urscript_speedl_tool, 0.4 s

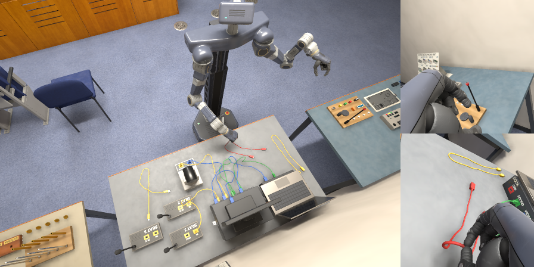R 230 1382 609, 3 100 -3, 98 -4 -19, 0, tips 17 38 107, 19 52 108, 6 45 62, -10 43 56, -22 42 51. L 765 999 886, 20 88 -43, -90 34 28, 17, tips 15 -24 124, 16 -69 125, 6 -44 74, -10 -40 66, -21 -39 59. Base. Camera 1477, 0 90 43, 100 0 0

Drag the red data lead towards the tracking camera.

speedl(in_tool([0.004, -0.116, 0.163, 0.08, 0.04, 0.00]), a=5) # right
rq_move(254) # right
set_thumb([0.000, 0.000, 0.000]) # right
set_index([0.000, 0.000, 0.000]) # right
set_middle([0.000, 0.000, 0.000]) # right
set_ring([0.000, 0.000, 0.000]) # right
set_little([0.000, 0.000, 0.000]) # right
speedl(in_tool([0.000, 0.000, 0.000, 0.00, 0.00, 0.00]), a=5) # left
rq_move(210) # left
set_thumb([0.000, 0.000, 0.000]) # left
set_index([0.000, 0.000, 0.000]) # left
set_middle([0.000, 0.000, 0.000]) # left
set_ring([0.000, 0.000, 0.000]) # left
set_little([0.000, 0.000, 0.000]) # left
set_base([0.000, 0.000, 0.000])
